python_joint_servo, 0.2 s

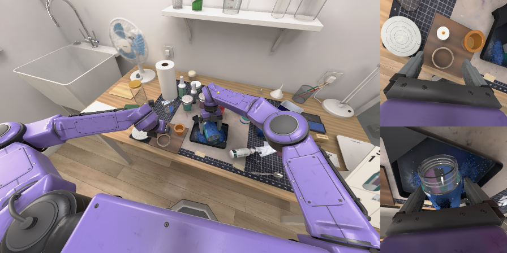R joints 97 -6 55 46 94 106 -16, 543 -11 39, -29 -13 -95, 42 -91 0, 91. L joints 88 72 87 137 36 96 43, 435 229 102, 37 3 -93, 8 -100 0, 88. Torso joints 666. Base. Head 12 53. Camera 123 15 610, 59 12 -80, 20 -98 0
right.servo_j([1.688, -0.109, 0.960, 0.797, 1.634, 1.857, -0.274])
right.gripper.move(0.091)
left.servo_j([1.538, 1.249, 1.526, 2.383, 0.632, 1.681, 0.745])
left.gripper.move(0.088)
torso.move(0.666)
base.move(0.000, 0.000, 0.000)
head.move(0.204, 0.930)

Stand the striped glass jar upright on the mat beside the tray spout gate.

right.servo_j([1.676, -0.109, 0.959, 0.794, 1.632, 1.842, -0.268])
